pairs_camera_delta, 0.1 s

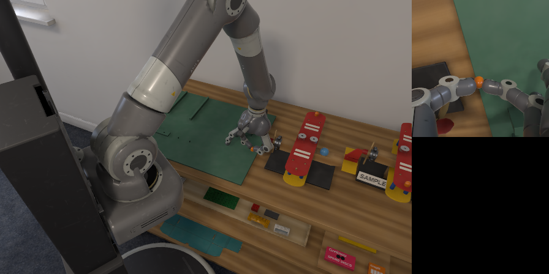R 177 44 1166, 2 74 67, -74 -44 50, 8, tips 0 -18 158, 30 95 176, 0 13 160, -30 98 175. Base. Camera 1636, -2 -74 -67

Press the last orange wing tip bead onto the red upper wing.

position x=+12 y=-1 z=-28 rotation rx=+0.0 ry=+1.1 rz=+1.0 grip=-8 thumb thumb_x=+0 thumb_y=+3 thumb_z=-2 index index_x=+0 index_y=-1 index_z=+0 middle middle_x=+0 middle_y=-6 middle_z=-3 ring ring_x=+0 ring_y=-2 ring_z=+1
